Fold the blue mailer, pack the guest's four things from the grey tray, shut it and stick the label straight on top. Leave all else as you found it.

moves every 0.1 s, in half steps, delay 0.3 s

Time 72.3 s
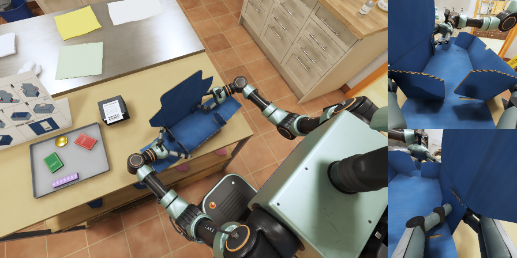C567 R509714375411529466458470585002t500491643i512512646m488508644e614694336 L485714327571534562566500425126t500601627i512397628m488400631e502691237

Lt500477514i500515511m500511507
L499498502t500477512i500516510m500514508
Lt500482508i500516509m500516508
Lt500483507i500518508m500519508
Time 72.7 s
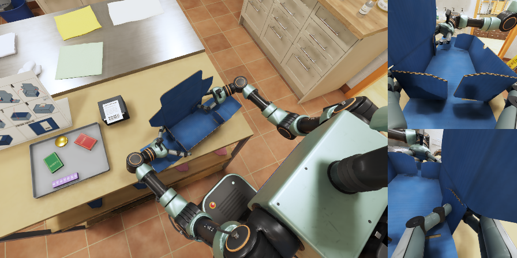C567 R509714375411529466458470585002t500491643i512512646m488508644e614694336 L484714328571534562566500425126t500595631i512400631m488405633e501691239

Rt500509496i500485493m500487493 Lm500519508
R501510498496502493500t500503499i500495498m500496498 Li500515507
R502510499488502489500t500499500i500501500m500501500
R504510499485502486500t500498500i500502500m500502500 Lm500518508
R504508499483500485500t500496500i500503500m500502500
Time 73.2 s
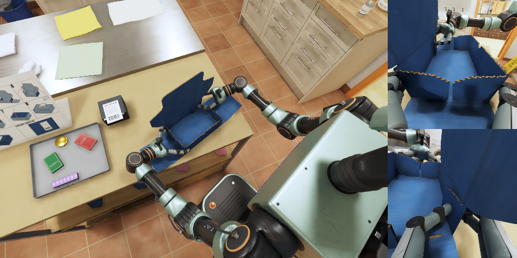C567 R509714375411529466458470585002t500491643i512512646m488508644e614694336 L483714328570534562566500425126t500584638i512410636m488412637e501691239

R507502498485500486500t500496500i500504500m500503500
R507500498485502486500t500484501i500512500m500514501
R507500498485502486500t500472501i500520500m500524501 Lt500483507i500512506m500519508
R504500499485500486500t500468501i500520501m500528501
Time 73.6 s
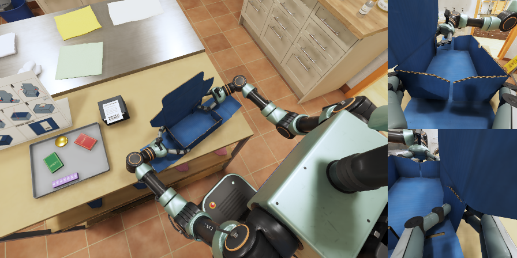C567 R509716375413534464456482588007t500488643i512514646m488512644e613693337 L483714328570534562566500425126t500585638i512411637m488412637e501691238

R504500499485500486500t500472499m500516501
R505500497483500485500t500481498m500506500
R507500498483500485500t500489499i500503500 Li500510505m500518508
R507500498487502488500t500496500
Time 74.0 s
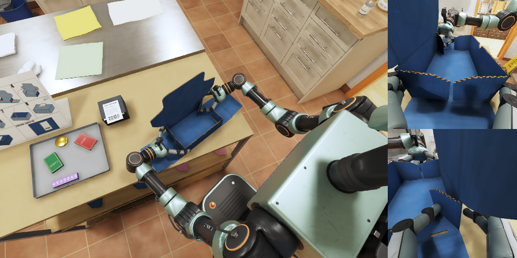C567 R510716375417539460456496590049t500465645i512530646m488532646e612693339 L484714328571534562566500425126t500585638i512411637m488413638e501691239

R510500501492502492500t500501501
R514498504t500505501
R514498508t500507501 Li500508504m500519507
R516500508t500508501
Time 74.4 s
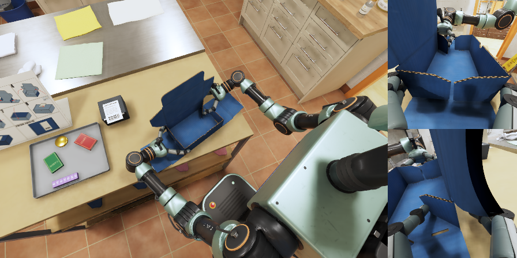C567 R511717375420542456456511589073t500447644i512537647m488539646e610692341 L483714328571534561565500424126t500586637i512412637m488414638e501691239

R523500516t500508501
R532498527t500507501
R541498540501500498500t500505500 Lt500482508m500520508
R547496548502500494500 L500500500
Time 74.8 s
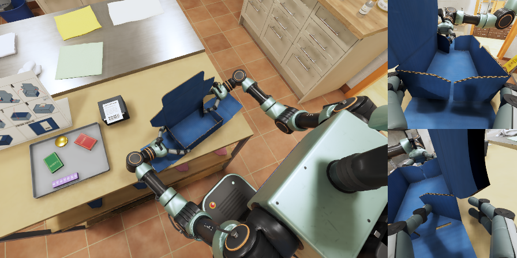C567 R514717377421543456457513589067t500454645i512538647m488538646e612691342 L483714328571534562566500425126t500586637i512412637m488414638e501691239

R550486553496506484500 L490500508
R552470553486514476500 L475498516
R552452547471526461500 L457498530
R550436538460534448500 L442500541t500483508i500507504m500521509
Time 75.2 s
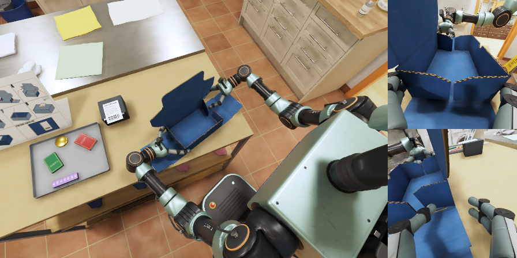C567 R522717385422544456457513589060t500460646i512538647m488538646e617689347 L483714328571534562566500425126t500586637i512412637m488414638e501691239

R543436532455538445500 L439500544
R538444527453540444500 L439500542
R530466518453542442500 L452500535
R520484511455544443500 L465500524
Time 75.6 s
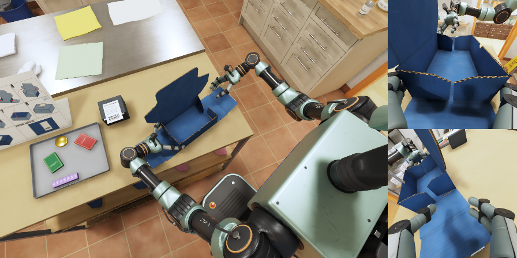C567 R533709395428556459479539590060t500461645i512538647m488538646e623683356 L475714334571534562566500425126t500586637i512412637m488414638e494685247

R514504504458544446500 L483500510
R510522501465540453500 L494500500i500506503m500522509
R505548495476528467500
R500568492488514484500
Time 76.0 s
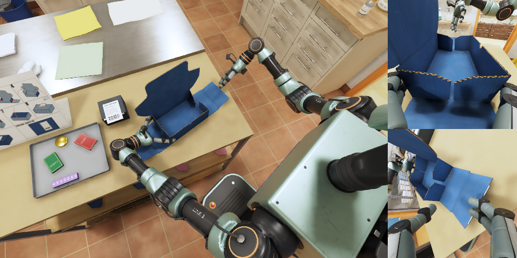C567 R540701399442569458527566571060t500461645i512538647m488538646e621678362 L465714342571534562566500424126t500587637i512412637m488414638e483670259

R498554491497506495500
R499522496
hold
hold
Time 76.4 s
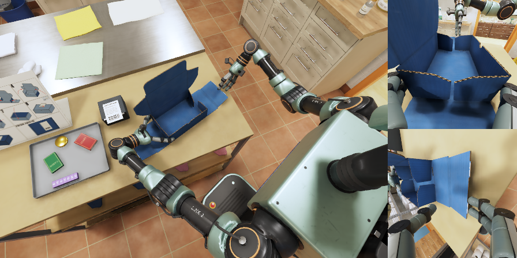C567 R541711399450574455555567549060t500461645i512538647m488538646e616679361 L464714343571534562566500425126t500587637i512413637m488415639e482669260

Li500505503m500523509
hold
R499496498
hold
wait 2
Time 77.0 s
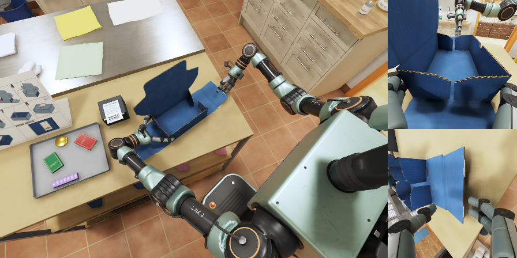C567 R541714399450574456556567549060t500461645i512538647m488538646e616680360 L464714343571534562566500425126t500587637i512412637m488415639e482669260

R487502478500502500500 Lt500483508i500504502m500524509
R475502460
R472484456503496505500
R479464461509486513500
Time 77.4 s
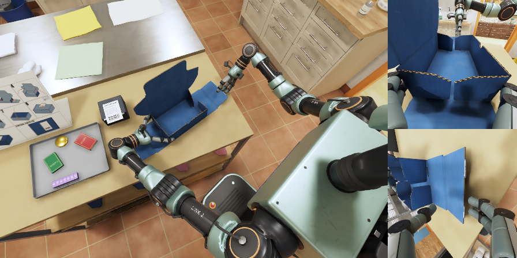C567 R541714399450575456556567549060t500461645i512538647m488538646e616680360 L464714343571534562566500425126t500587637i512412637m488415639e482669260

R495456465520466528500
R509460467528450543500
R519474476532442550500
R521486483536438551500 Li500503502m500525509
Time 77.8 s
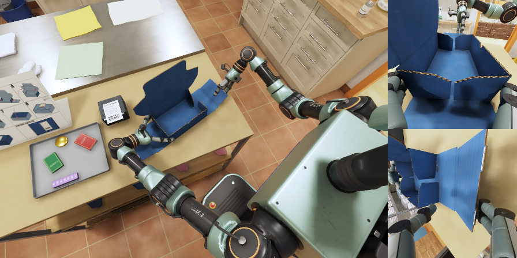C567 R536709390448573456548568556060t500461645i512538647m488538646e616683356 L464714343571534562566500425126t500587637i512412637m488415639e482669260

R520494487537438549500
R517498490535440548500i500498499
R514500495536442553500i500497499
R508500500538444553500
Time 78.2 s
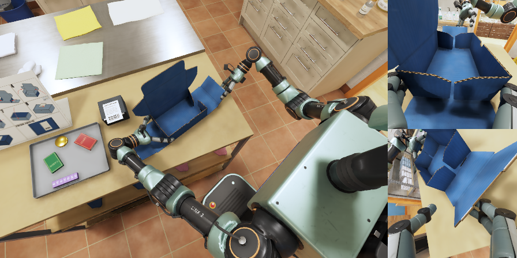C567 R539705386444566451496558582061t500461645i512540647m488538646e623683356 L464714343571534562566500425126t500587637i512412637m488415639e482668260

R505502503538444553500
R498502506537446555500i500497500
R492504506539448558500i500497500 Lm500526510
R487504509541450558500
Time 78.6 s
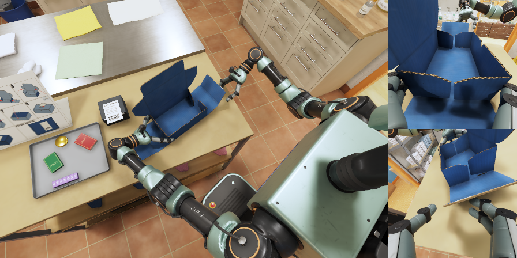C567 R541705385442559443445523580061t500461645i512539646m488538646e625682356 L464714342571534562565500424126t500587637i512411637m488415639e482668260

R481502509542456561500
R475500510543460565500
R469500506545464566500i500500501
R465496507547466564500
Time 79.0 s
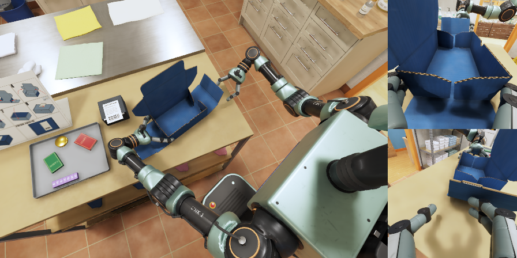C567 R540706387442551437420475554059t500461645i512537646m488538646e620681358 L464714343571534562566500424126t500587637i512412637m488415639e482668260

R458492503550472563500i500502501 Lt500484507i500502501m500526509
R453486498552478563500i500503501
R449482489549482556500
R448478478544486545500i500505500
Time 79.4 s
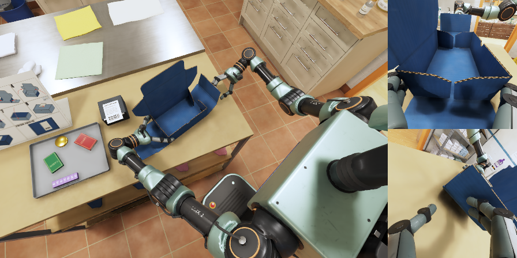C567 R533706389436543437434427518058t500461645i512534646m488538646e614680359 L464714343571534562566500425126t500587637i512412637m488415639e482669260

R446478469537490526500
R446480461527494509500i500505500
R449486458520498493500
R453496457520500480500
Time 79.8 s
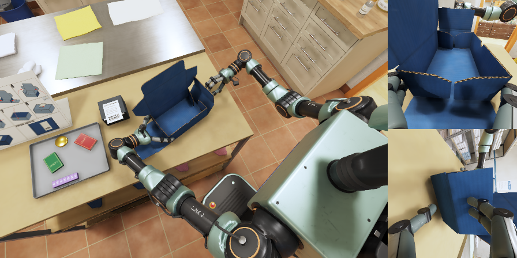C567 R522702387428538442465408483059t500461645i512536647m488538646e611682357 L464714343570534562566500425126t500587636i512412637m488415639e482669260

R459504460525500467500
R462512465532500457500 Lt500483508m500527509
R470522473538502450500
R475532479540502451500i500500501
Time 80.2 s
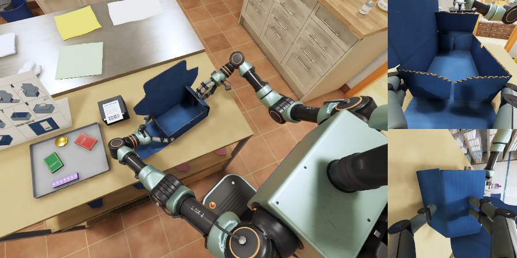C567 R511701379433552448459415467061t500461645i512539647m488538646e603685351 L464714343571534562566501425126t500587636i512412637m488415639e482669260

R483540485533500459500i500498500m500499501
R486544490525500467500
R493532494513500481500t500504500m500498501
Rt500507500i500497500m500495500
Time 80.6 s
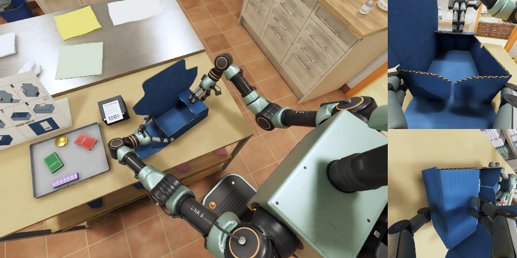C567 R506706374455583466435444449062t500460645i512541647m488539646e587684342 L464714343571534562566501425126t500587636i512412637m488415639e482669260

hold
hold
Rt500506499
hold
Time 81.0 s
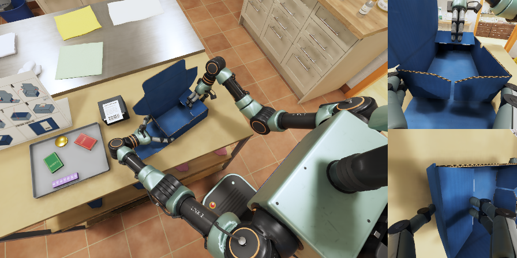C567 R505711374465590474429456444061t500461645i512539647m488539647e580683337 L464714343571534562566501425126t500587636i512412637m488415639e482669260

R501506496499500498500
R501508498501500496500
R501512498504500493500
R502514499506500493500t500504500
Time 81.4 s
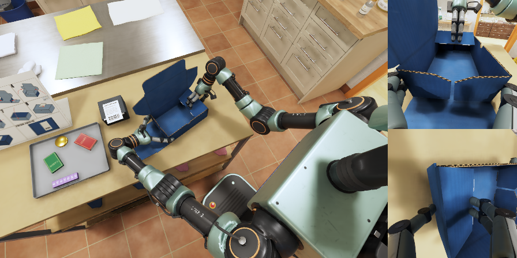C567 R505711374465590474429456444060t500462645i512539647m488539647e579683337 L464714343571534562566501425126t500587636i512412637m488415639e482668260

R504514499504498493500m500495499
R504514501504500493500t500505500i500496499m500494499
R504514501504500493500i500495500m500494500 Li500501501m500529510
R506514502504500493500t500505500m500494500
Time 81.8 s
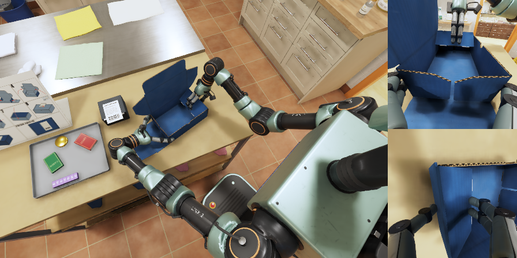C567 R505713374469592477427461443056t500464645i512538647m488537646e578682336 L464714343571534562566501425126t500587636i512411637m488415639e482668260

R508514502503500495500i500496500m500494500
R509514504503500495500t500505500i500496500m500494500
R509514504i500496500m500494500
R509512504t500504499i500496499
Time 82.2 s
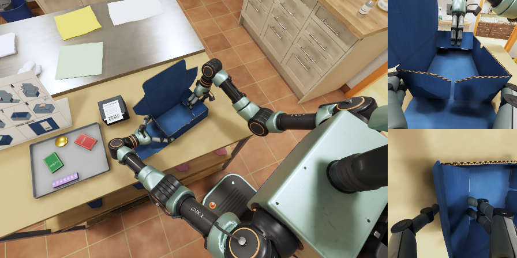C567 R505714375474594480426467442049t500468645i512534647m488533646e577682335 L464714343571534562566501425126t500587636i512411637m488415639e482669260

R511512505t500504499i500495499m500494500
R513510505498500501500t500505499i500495499m500494499
R513508507494500507500t500505499i500495499m500493499
R513504507491500510500t500505499i500494499m500493499
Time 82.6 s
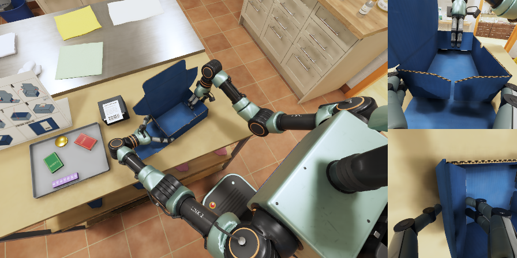C567 R506716376475595481425468441041t500472645i512531646m488531646e577682334 L464714343571534562566501425126t500588636i512411637m488415639e482669260

R513502507492500508500t500505499i500493499m500491499
Rt500505499i500493499m500491499
Rt500506499i500492499m500490498
Rt500506499i500492499m500490498
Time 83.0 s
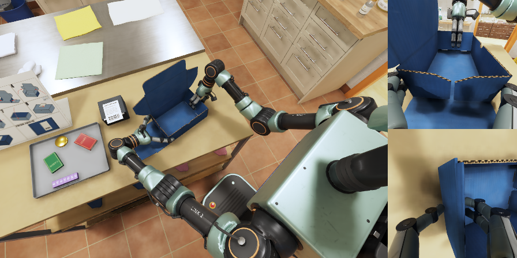C567 R508717377470593477427462443033t500478643i512528646m488528646e580683336 L464714343571534562566501425126t500588636i512411637m488415639e482669260

R502498499500500500500t500507499i500492499m500490498 L502498499500500500500
Rt500508498i500491498m500489497
Rt500510497i500491498m500488497
Rt500512496i500490497
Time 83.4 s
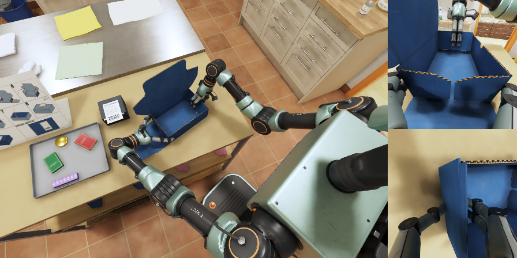C567 R508717377469592476427461443026t500481643i512524646m488524646e581684337 L464714343571534562566501425126t500588636i512411637m488415639e482669260

Rt500512496i500490497m500488497
Rt500513495i500489497m500487496
R501498498503500497500t500514495i500488497m500486496
R497500495507500489500
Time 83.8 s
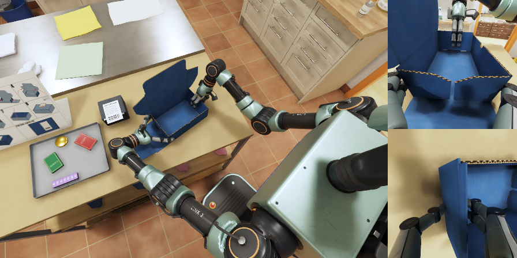C567 R508717377469592477427461443023t500482644i512522646m488522646e581684337 L464714343571534562566501425126t500588636i512411637m488415639e482669260

R497500495506500491500t500515494i500487496m500485496
R501502498501500498500t500517493
R506504502497500505500t500519492i500488496m500485495
R507502504493500511500
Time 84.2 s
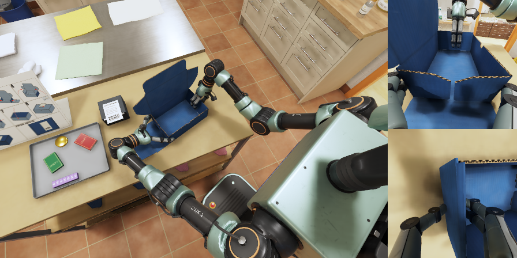C567 R508717377474594479426467442021t500482644i512520646m488520646e579683336 L464714343571534562566501425126t500588636i512411637m488415639e482668260

R509500504491500510500t500519491i500486495m500484494
R509498504491500510500i500485495m500482494 Li500501500
R507500504t500518492i500483494m500481493
R506506502499500502500
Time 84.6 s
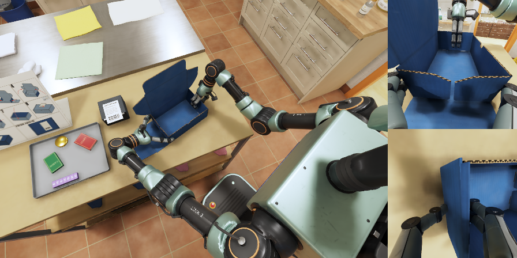C567 R508718377470593477427462443018t500485643i512520646m488520646e581683337 L464714343571534562566501425126t500588636i512411637m488415639e482668260

R504508501506500491500t500518492i500481493m500479492
R501510498515500481500
R497510495519500474500
R497510495519500474500
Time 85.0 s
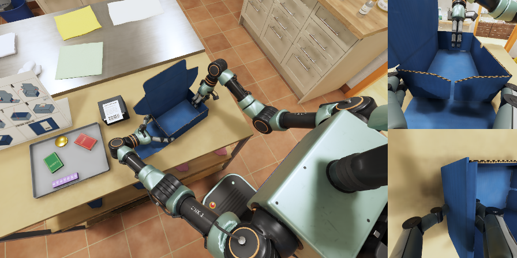C567 R509718378468591475428459444016t500488642i512520646m488521647e583684338 L464714343571534562566501425126t500588636i512411636m488415639e482669260

hold
R504510499495500505500i500487495m500485495
R506510502483500518500
R507510504479500525500
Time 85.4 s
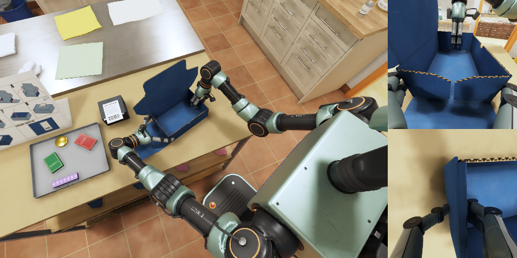C567 R509718378483598487423478439011t500488643i512516645m488516645e576682334 L464714343571534562566501425126t500587636i512411636m488415639e482668261

R507510504479500525500
R508508502479502525500
R504506501t500513494i500484494m500483493
R501504498504500493500
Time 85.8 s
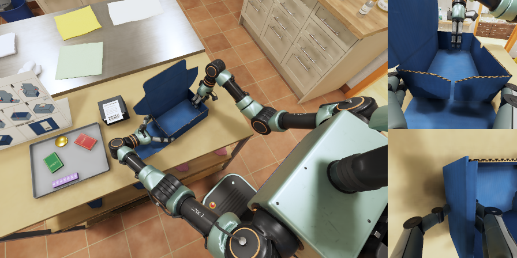C567 R509719378470592477428462442010t500490641i512517645m488517646e581683337 L464714343571534562566501425126t500588636i512411636m488415639e482669260

R495502495519500476500t500511495i500483493m500481492
R494502492522500471500
R496504493519500476500
Rt500513494i500486495m500484494
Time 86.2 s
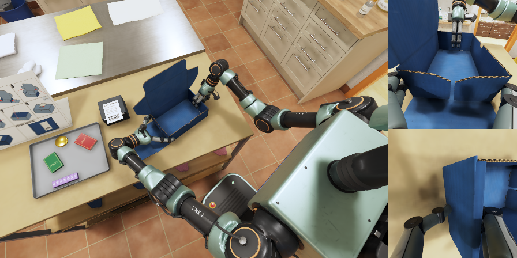C567 R510719378467591474429458444010t500491641i512518646m488518646e585684339 L464714343571534562566501425126t500588636i512411636m488415639e482669260

hold
hold
R501508498506500491500
R499508496510500486500
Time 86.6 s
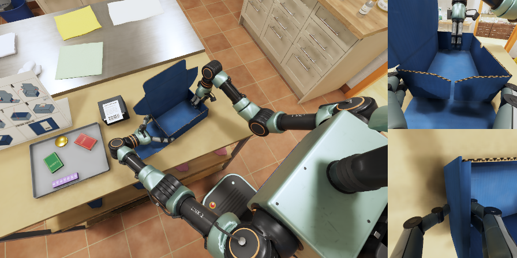C567 R509719378479596484424473440009t500489642i512515644m488516645e578682335 L464714343571534562566501425126t500588636i512411636m488415639e482669260

R501508498501500498500t500516492i500486495m500484494
R504508501488500515500
R508508502479500524500
R508508502477500525500
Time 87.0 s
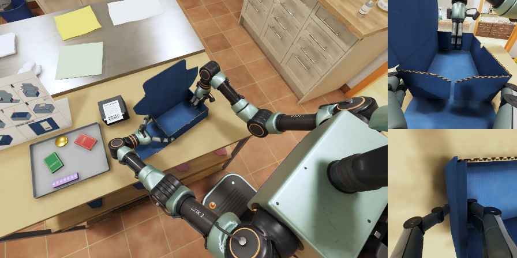C567 R509719378484598488423480439009t500489642i512514644m488515644e576682333 L464714343571534562566501425126t500588636i512411636m488415639e482668260

R508506502478500527500
R506504502481500524500t500514494i500485494m500483494
R502502499495500503500
R499502496513500483500
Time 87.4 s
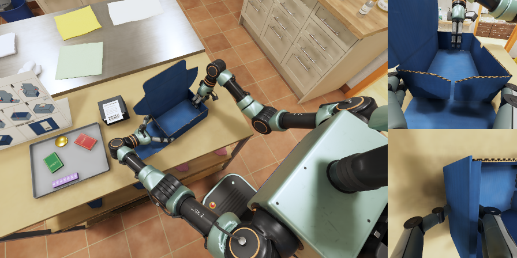C567 R509719378468591475428459443007t500491641i512515645m488516645e582684338 L464714343571534562566501425126t500588636i512411636m488415639e482669260

R496502493522500473500t500512495i500483493m500481492
R496502493522502473500
R497504495513502481500
Rt500514493i500486494m500484493
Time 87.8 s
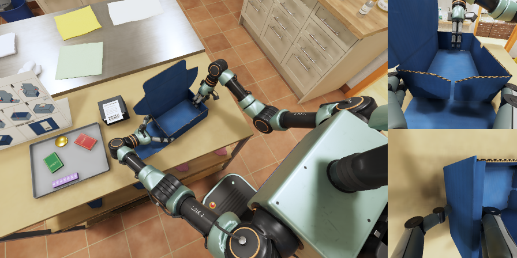C567 R509719378469592476428461443007t500492641i512515645m488516646e584684339 L464714343571534562566501425126t500588636i512411636m488415639e482669260

hold
hold
R499506496506500491500
R499508496509500488500
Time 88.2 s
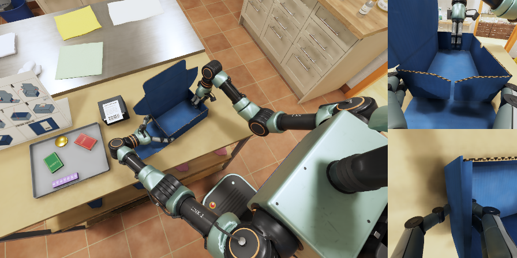C567 R509719378479596484424474441006t500490642i512513645m488514645e578682335 L464714343571534562566501425126t500588636i512411636m488415639e482669260

R501508496501500498500
R504508499488500515500i500488495m500486495
R506508502479500524500
R506506502479500525500
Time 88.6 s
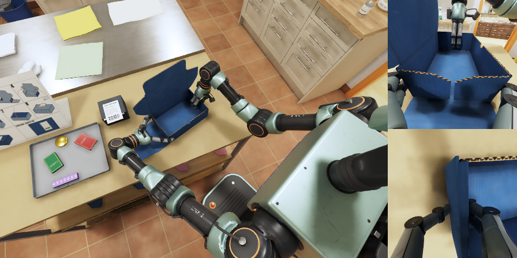C567 R509719378483598488423479440006t500490642i512513644m488513644e576682333 L464714343571534562566501425126t500588636i512411636m488415639e482668260

R506506502478500527500
R506504502481500524500
R502502499495500505500t500512495i500486494m500484493
R499500496513500483500
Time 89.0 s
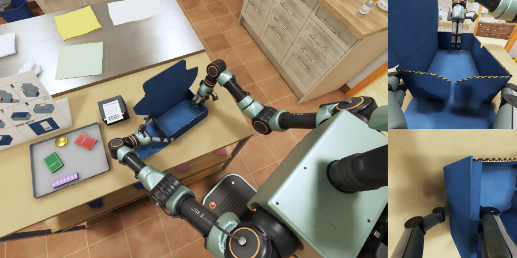C567 R509719378468591475428460444005t500491641i512514645m488514645e582684337 L464714343571534562566501425126t500588636i512411636m488415639e482668260

R496502493522500473500
R494502492522500473500
R498502493513500483500t500514494i500485494m500482493
R499504496
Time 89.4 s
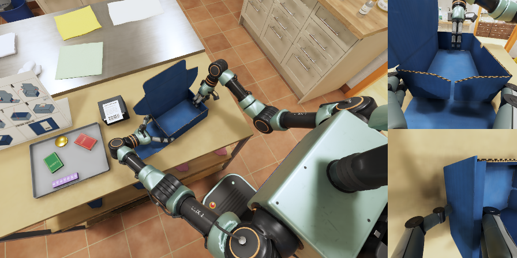C567 R509719378469592476427461443005t500492641i512514645m488514645e584684339 L464714343571534562566501425126t500588636i512411636m488415639e482669260

hold
hold
L502498499t500492504m500514506
L502496499500502500500t500501500i500500501m500500501
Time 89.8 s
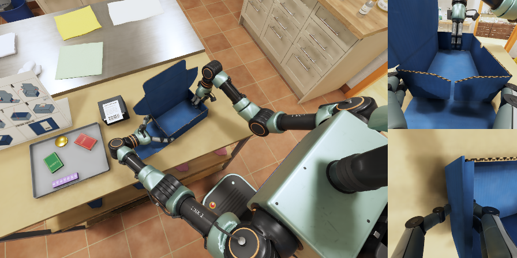C567 R509719378479596484424474440004t500491642i512512644m488513645e578683335 L464714343571534562566501425126t500588636i512411636m488415639e482669260

L500496500t500502499i500498499m500499499
L495494497500504500500t500503498i500497498m500498498
L475486477t500503497i500496498m500497498
L456476453t500509493i500490494m500487492
L463468443501502498500t500509492i500490494m500487492
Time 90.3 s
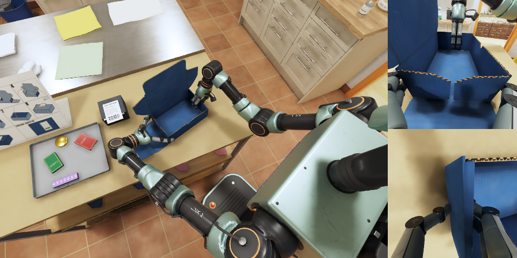C567 R509719378479596484424474440004t500491642i512512644m488512645e578682334 L463714343571534561565501424126t500590635i512409636m488412638e482667261

L484464444503504497500t500508493m500490493
L500462446503504497500t500505496
L517454444505506495500m500497498
L531444444506510491500
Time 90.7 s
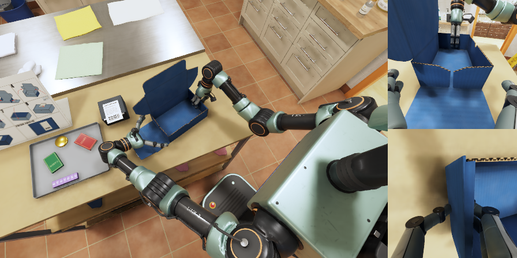C567 R509719378479596484424474440003t500491642i512512644m488512645e578683334 L456710336572534560564500423126t500597630i512401631m488403632e477663259

L553444479506512491500
L573450530504512491500
L587456570504512493500
L591458588504510493500
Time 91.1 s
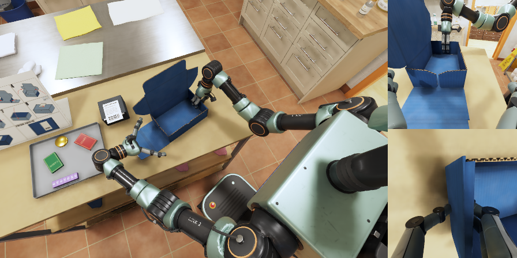C567 R509719378479596484424474440003t500491642i512512644m488512645e578683334 L459701324576530558560501420126t500602626i512398629m488398629e480674246

L590466590505510495500
L589474587503510495500
L583494578501510498500
L581510571499510502500
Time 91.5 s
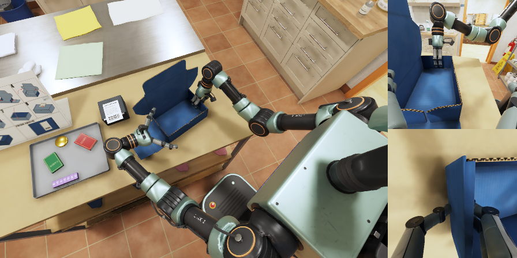C567 R509719378479596484424473440003t500492642i512512644m488512645e578682334 L475692335582524552554500416126t500602626i512398629m488397628e488678253

L580522566499508504500
L580526566499508504500
L578526564498508506500
L577526562498508506500
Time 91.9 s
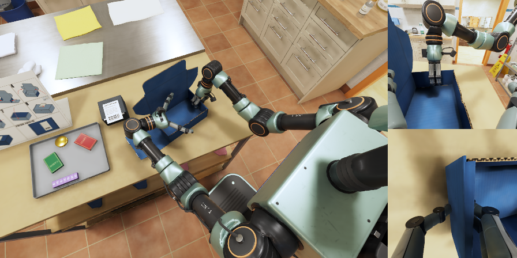C567 R509719378479596484424473440003t500492642i512512644m488512645e578682334 L493690351586522546547500412126t500602626i512398629m488397628e497676266

L553516541499506504500
L521506516
hold
hold
